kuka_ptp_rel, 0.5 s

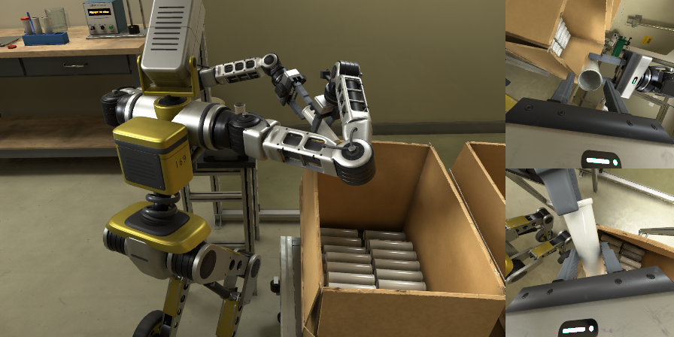R joints 96 102 -68 126 119 -91 -28, 298 -341 942, 23 36 -90, 85 -53 0, 41. L joints 89 -10 -76 66 131 -59 35, 333 -277 976, -46 -76 -46, -24 -39 89, 54. Torso joints 258. Base. Camera -796 -694 1483, 75 41 -51, 46 -89 -4

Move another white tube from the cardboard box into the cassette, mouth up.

R: PTP_REL {A1 1.19, A2 -0.39, A3 -0.38, A4 -0.30, A5 0.16, A6 -0.77, A7 0.39}
R: GRIP(28.3)
L: PTP_REL {A1 -0.06, A2 -1.26, A3 -0.48, A4 -0.43, A5 -0.34, A6 1.12, A7 0.47}
L: GRIP(28.4)
SET_torso({t1 -2.7})
